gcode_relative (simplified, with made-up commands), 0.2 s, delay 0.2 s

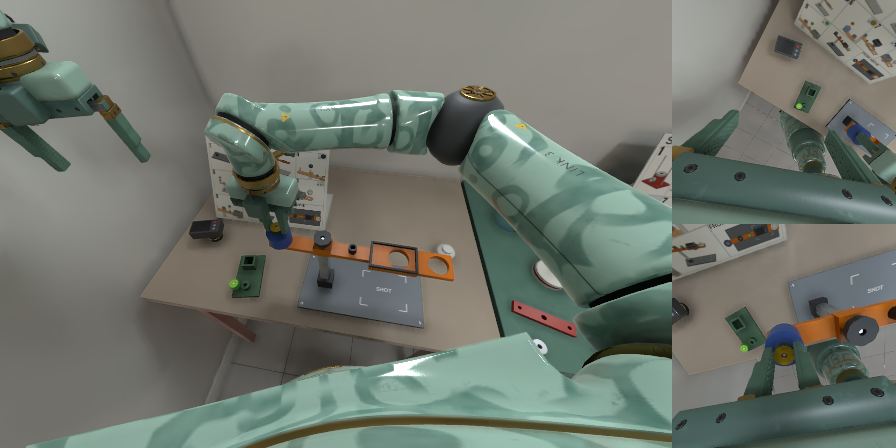R 409 55 251, 1 0 -100, -39 -92 0, 25. L 476 299 404, 1 0 -100, 0 -100 0, 110. Base. Camera 110 -14 621, 60 -11 -79, -19 -98 0

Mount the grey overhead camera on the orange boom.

T1 G91 G1 X-0.1 Y0.0 Z0.7 A0.4 B-0.1 C-22.2 S0.8
